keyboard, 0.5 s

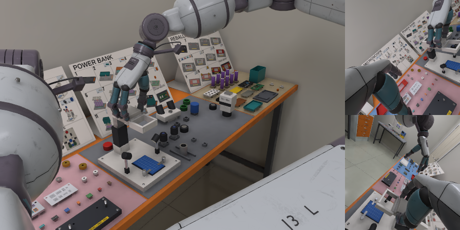R -129 410 803, -5 100 4, -65 0 -76, 44, tips 21 26 153, 30 90 155, 6 91 155. L -297 384 565, 0 100 0, 48 0 -88, 119, tips 22 14 152, 30 -130 154, 6 -130 154. Base. Camera 608, -1 47 88, 100 2 0

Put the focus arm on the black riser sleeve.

R> f11 s1 x15
